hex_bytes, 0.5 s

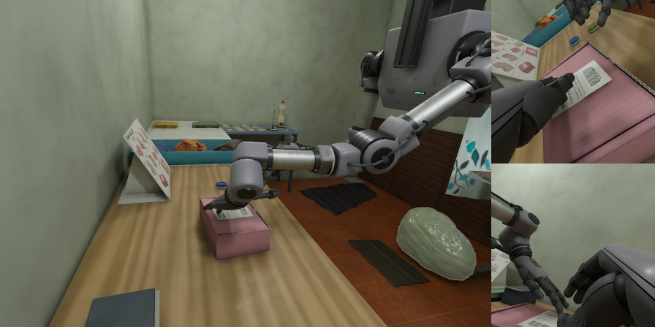R 53 341 829, -31 51 -80, -61 -75 -25, 21, tips 15 29 125, 22 64 126, 5 65 126, -11 40 66, -27 38 59. L -17 403 639, -2 100 2, 39 3 -92, 23, tips 55 -104 74, 30 -143 97, 5 -141 114, -20 -145 98, -44 -123 85. Base. Camera 1256, 2 31 95, 100 -6 0

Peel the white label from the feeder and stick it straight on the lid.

6747C43C2A337764A2C7F80080080080080080080080080080080080080080080094084D929800800800C9C8008008008008008008007C47D48008008008008008007FE802803
